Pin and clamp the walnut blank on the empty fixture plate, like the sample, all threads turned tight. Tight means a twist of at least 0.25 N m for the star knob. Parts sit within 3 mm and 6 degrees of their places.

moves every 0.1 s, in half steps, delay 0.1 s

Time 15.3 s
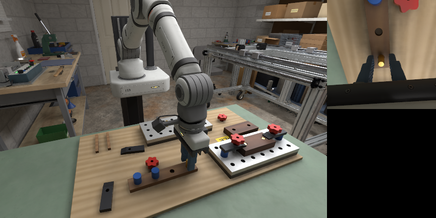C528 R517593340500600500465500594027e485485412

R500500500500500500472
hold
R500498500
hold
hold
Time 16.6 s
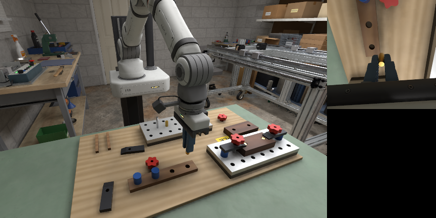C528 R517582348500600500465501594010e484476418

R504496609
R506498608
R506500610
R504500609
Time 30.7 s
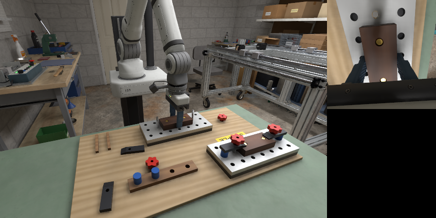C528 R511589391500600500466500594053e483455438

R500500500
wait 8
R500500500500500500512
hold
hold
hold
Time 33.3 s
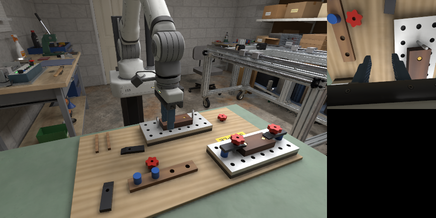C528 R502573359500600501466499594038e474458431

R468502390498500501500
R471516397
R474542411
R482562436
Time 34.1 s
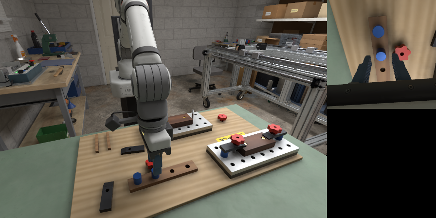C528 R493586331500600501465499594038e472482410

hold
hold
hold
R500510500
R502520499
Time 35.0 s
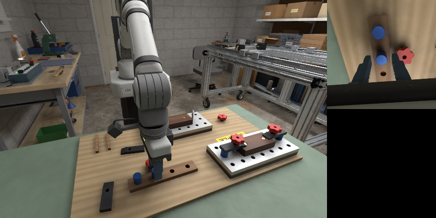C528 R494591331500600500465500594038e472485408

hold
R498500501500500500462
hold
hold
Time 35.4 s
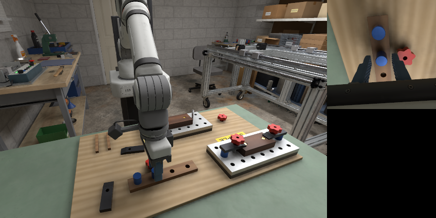C528 R494591331500600500465500594036e472485408

hold
hold
hold
R501488502
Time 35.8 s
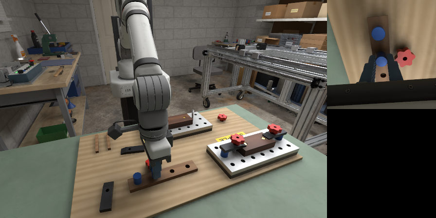C528 R494591331500600500465500594020e472485408

R501468502
R506446510
R518428527
R531428550
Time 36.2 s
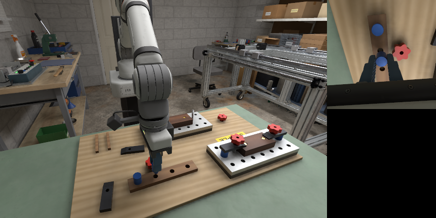C528 R494584332500600500465500594020e472482410

R545446572
R553470586
R554486590
R555494592
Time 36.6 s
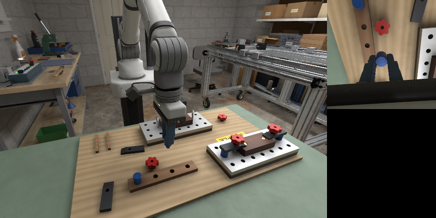C528 R504574347500600500465500594020e475468420

R555498592
R557498591
R557498591
R558498593
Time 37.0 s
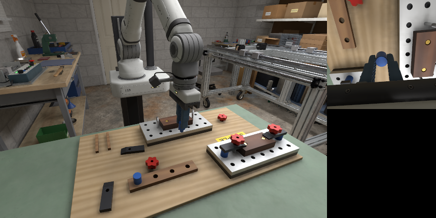C528 R515574366500600500465500594020e480460431

R556500594
R555502592
R555504592
R556510587
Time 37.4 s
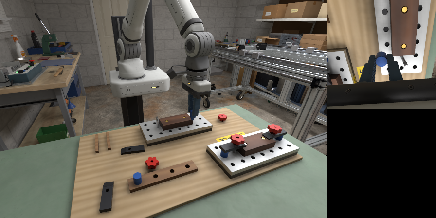C528 R527574385500600500465500594020e486455441

R551522583
R539532564
R522534538
R509526516
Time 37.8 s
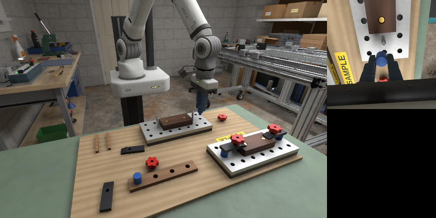C528 R536578399500600500465500594020e492453447

hold
R501502502
hold
hold
R500502500
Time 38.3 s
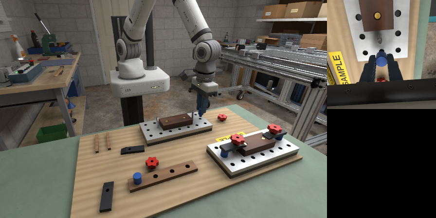C528 R537582401500600500465500594020e494455447

R499504503
R499508503
R501510502
R500510500
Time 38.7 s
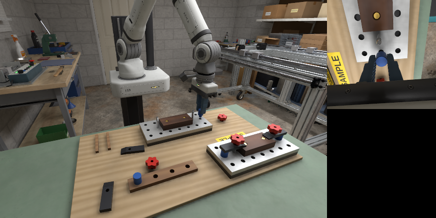C528 R537582402500600500465500594020e494455447

R500510500
R500508500
R500508500
R500510500
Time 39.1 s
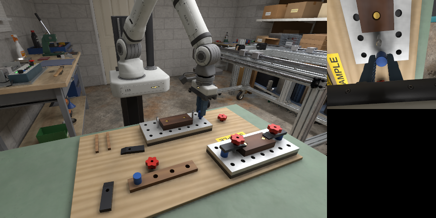C528 R537585402500600500465500594020e495456446

R501512502
R501510502
R501508502
R500508500
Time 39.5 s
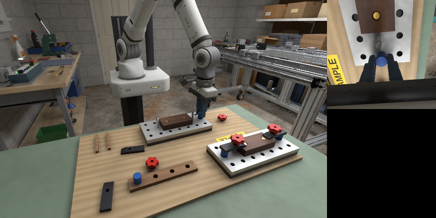C528 R537587402500600500465500594020e496457445

hold
hold
R500500500
hold
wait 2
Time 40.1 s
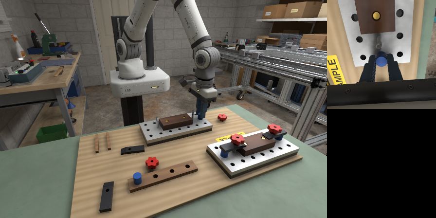C528 R537587402500600500465500594020e496457445

R500500500500500500512
hold
hold
hold
R499488498500500500505
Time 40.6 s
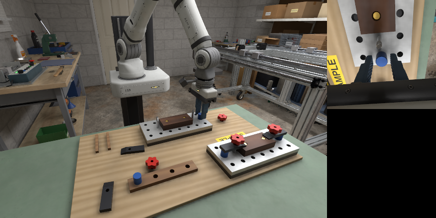C528 R537587402500600500465500594032e496457445

R496464495
R487440484
R469428461
R452434436
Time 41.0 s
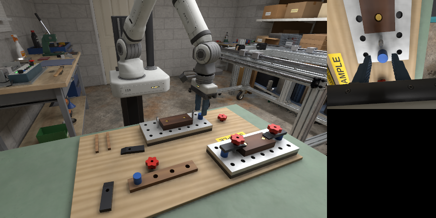C528 R536581400500600500465500594037e493454447

R440456417
R433478411
R430494408
R431498405
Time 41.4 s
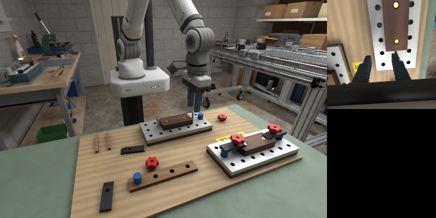C528 R525571385500600501465500594037e484452443

R431500405
R431500405
R429502406
R429500406
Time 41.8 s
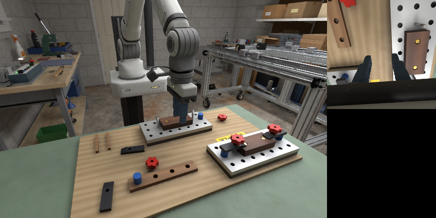C528 R510571365500600501465499594037e478457433

R431500405
R431502407
R431508407
R435520410
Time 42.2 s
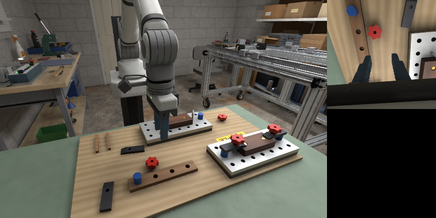C528 R496571346500600501465499594037e471465422

R440542417
R451560434
R471566460
R487554484
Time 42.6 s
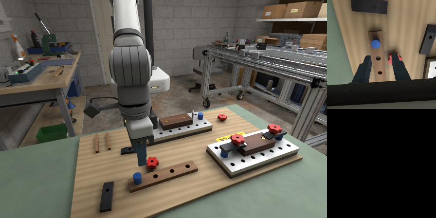C528 R483579329500600501465499594037e466479410

R498528496
hold
hold
hold
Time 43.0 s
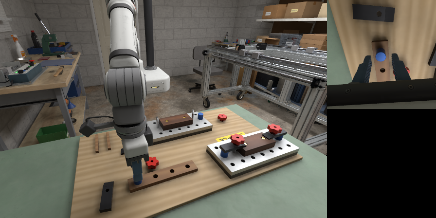C528 R482586327500600500465500594037e466484407

hold
R502516499
R502530499
R502538499
R500530500
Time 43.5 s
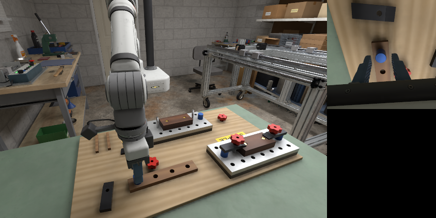C528 R482589327500600500465500594037e466486406

R500516500
hold
hold
R501500502500498500462
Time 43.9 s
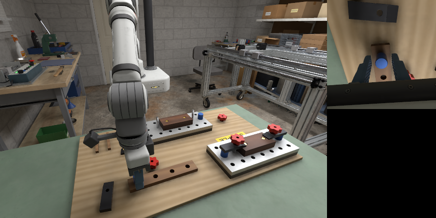C528 R482593327500600500465500594037e466488405

hold
R500498500500500500500
hold
hold
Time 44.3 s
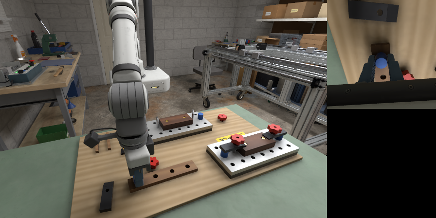C528 R482593327500600500465500594021e466488405

hold
R498496501
R498480501
R500458506
R500444532
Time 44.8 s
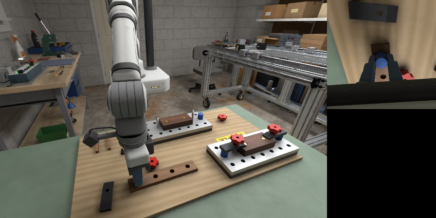C528 R482592327500600500465500594020e466487406

R503442564
R502460590
R504480604
R502496610
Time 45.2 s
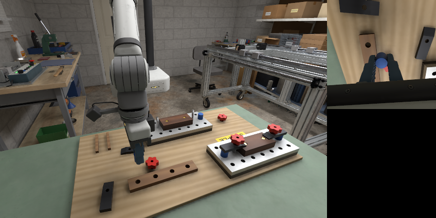C528 R483581338500600500465500594020e466473414

R503498611
R503500611
R502500610
R502500605
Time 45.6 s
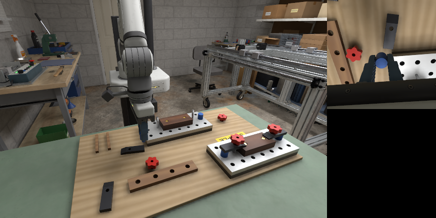C528 R483581360500600500465500594020e466459427

R504502598
R502510573
R500516543
R501512517
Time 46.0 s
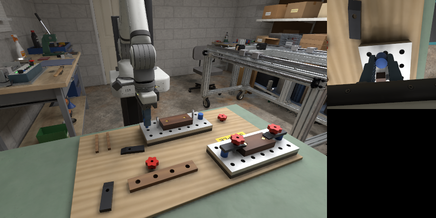C528 R484582380500600500465500594020e467451436

hold
hold
hold
hold
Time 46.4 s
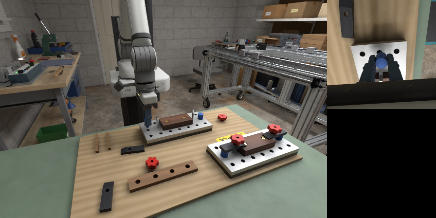C528 R484584382500600500465500594020e467451436

R501502497
R502506495
R502508495
R501510497
R500510500
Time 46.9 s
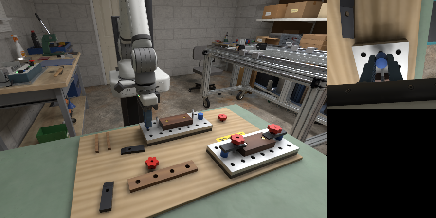C528 R484585381500600500465500594020e467452435

R501510502
R500510500
R500510500
R500510500
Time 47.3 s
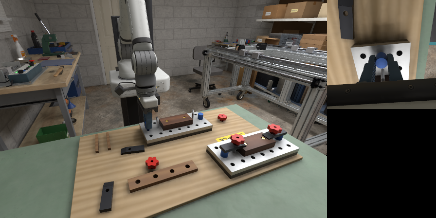C528 R484587381500600500465500594020e468453434

R500510500
R500508500
R500508500
hold
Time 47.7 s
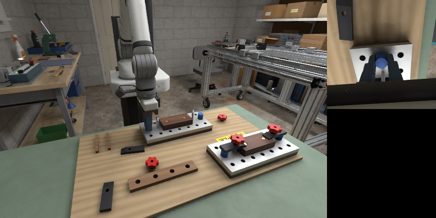C528 R484589381500600500465500594020e468455432

hold
R501504502500500500512
hold
hold
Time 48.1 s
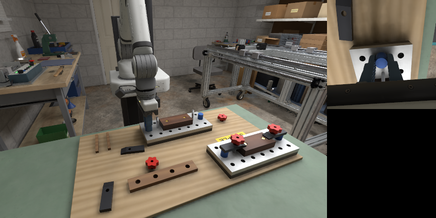C528 R484589381500600500465500594023e468455432

hold
R499494498500498500509
R498470496500492500500
R495444487500482500500
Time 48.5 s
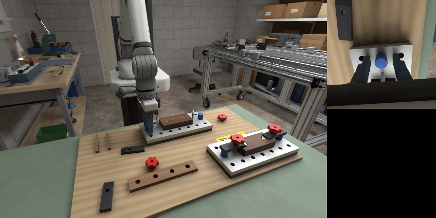C528 R484590381500600500465500594041e468455432

R485434459500466500500
R475444428500452500500
R468468403502444499500
R465488393502442499500
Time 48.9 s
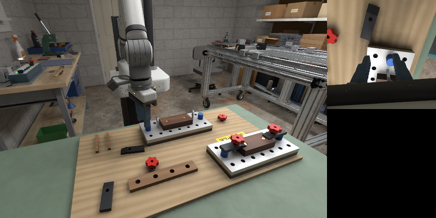C528 R481577371500600500441500581041e465452435

R464498392500442500500
R464500392498442501500
R464500392498442501500
R464502392500442500500
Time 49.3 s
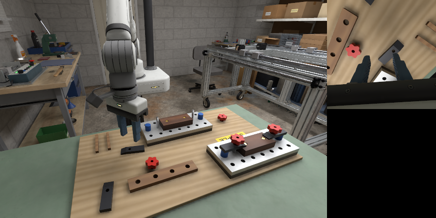C528 R474576351500600501416500554041e461461424

R464506392500442500500
R465514395500444500500
R471538408497444499500
R476564426497444499500
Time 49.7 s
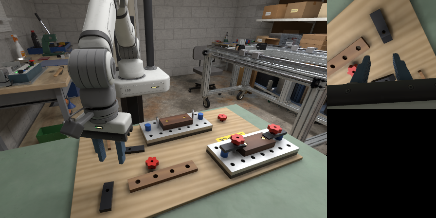C528 R466578327500600501401500512041e458476411

R486574456498454501500
R494564481498468501500
R500536496498484501500
hold
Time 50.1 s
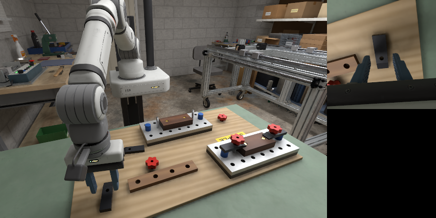C528 R464591318500600501401500484041e456492402

hold
hold
R500508500
R501518497500498500500
R501524497
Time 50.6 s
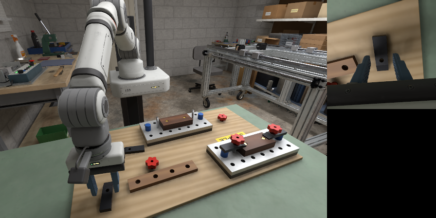C528 R464594318500600500402500482041e456493402

R502520499499500498460
R500512500499500498460
R498504501500500500460
R500500500500500500466
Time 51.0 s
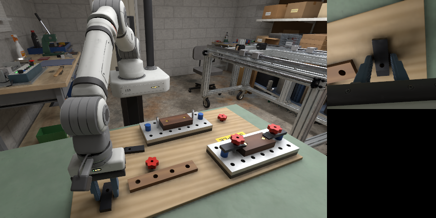C528 R464597318500600500402500481034e456496401

hold
hold
R500494500500502500500
R501472502500508500500
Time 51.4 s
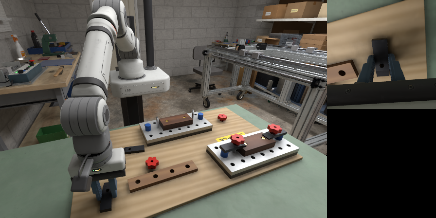C528 R464597318500600500402500481025e456496400

R502446506500518500500
R505420517500534500500
R511408532500544500500
R521414552500550500500
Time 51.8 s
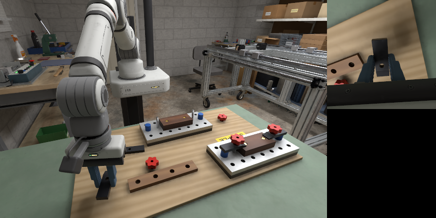C528 R465585320500600500400500498025e456490403

R530432572501550502500
R537456589503550501500
R540476596502550499500
R539490599500552500500
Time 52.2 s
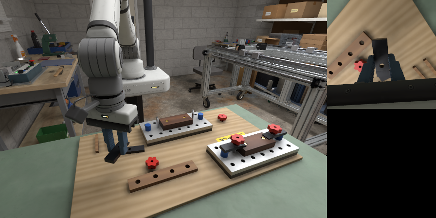C528 R471573335500600500406500533025e459471414

R539496601500552500500
R539498601502552499500
R539500601502550499500
R541500600500550500500
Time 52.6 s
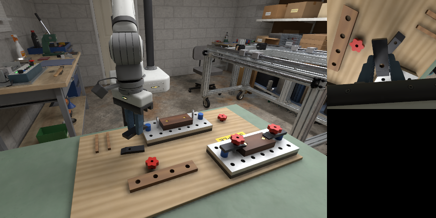C528 R479573356500600500424500565025e463458427

R541500600500550500500
R540502596502550499500
R534506588502546499500
R525510565500536500500
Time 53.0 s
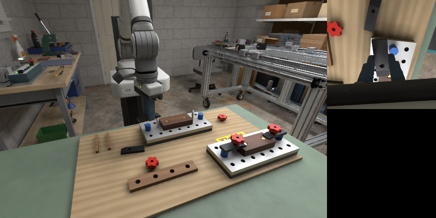C528 R487573376500600500452500587025e466450438

R518512543500524500500
R508508518
hold
hold
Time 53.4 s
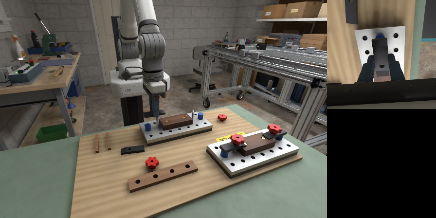C528 R490575384500600500465500594025e468448442

hold
R503502501500502500500
R503506501
R503510501
R500510500
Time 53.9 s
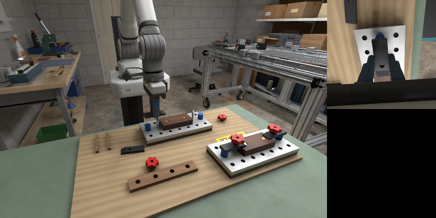C528 R491576384500600500465500594025e469448442

R500510500
R500508500
R501510502
R500510500
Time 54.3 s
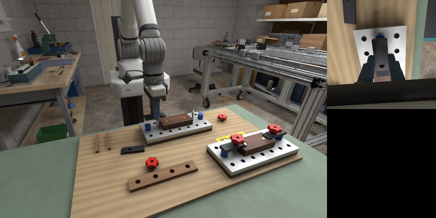C528 R491578384500600500465500594025e469449441

R501512502
R500512500
R501510502
R501510502
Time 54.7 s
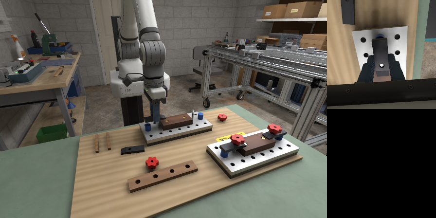C528 R491580384500600500465500594025e470450439

R500510500
R502510499
R502508499
R500508500
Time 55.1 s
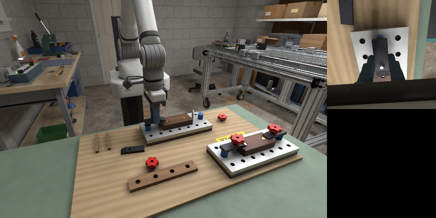C528 R491582384500600500465500594025e470451438

R501510502
R501510502
R500506500
hold
